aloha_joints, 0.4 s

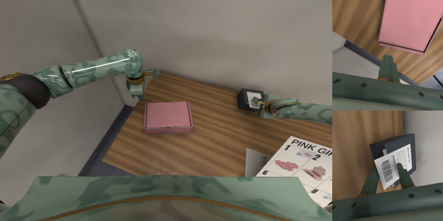R joints 78 68 -119 88 27 -28 8, 505 -492 883, 63 -13 -76, 75 -15 65, 41. L joints 74 27 -84 87 104 -103 5, 488 119 963, 1 -1 -100, -100 -5 -1, 0. Torso joints 417. Base. Head 0 57. Camera 111 0 1441, 54 0 -84, 0 -100 0
[1.285, 0.463, -1.465, 1.519, 1.820, -1.801, 0.094, 0.00, 1.360, 1.190, -2.085, 1.536, 0.463, -0.496, 0.134, 0.38, 0.417, 0.000, 0.000, 0.000, 0.002, 1.000]

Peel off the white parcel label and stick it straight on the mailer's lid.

[1.285, 0.463, -1.465, 1.519, 1.821, -1.801, 0.094, 0.00, 1.422, 1.214, -2.108, 1.577, 0.542, -0.527, 0.077, 0.30, 0.417, 0.000, 0.000, 0.000, 0.004, 1.000]
